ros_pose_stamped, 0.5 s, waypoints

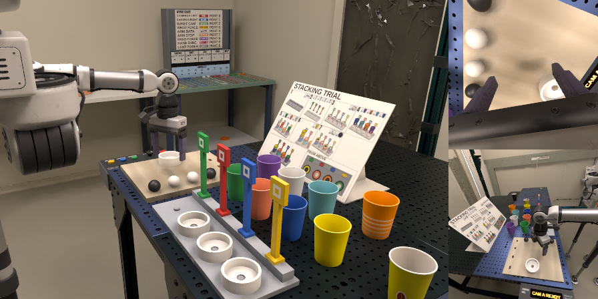R 595 337 84, -1 0 -100, -50 86 0, 92. Base. Camera 214 -676 492, 47 81 -35, 87 -49 1
pose: {position: {x: 0.5953, y: 0.3365, z: 0.0843}, orientation: {x: 0.261, y: -0.965, z: 0.001, w: 0.003}}
gripper: {position: 0.0923}
base: {forward: 0.0000, left: 0.0000, turn_left: 0.000}

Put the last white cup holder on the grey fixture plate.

pose: {position: {x: 0.6321, y: 0.4266, z: 0.0734}, orientation: {x: 0.261, y: -0.965, z: -0.003, w: -0.001}}
base: {forward: -0.0001, left: 0.0002, turn_left: 0.000}
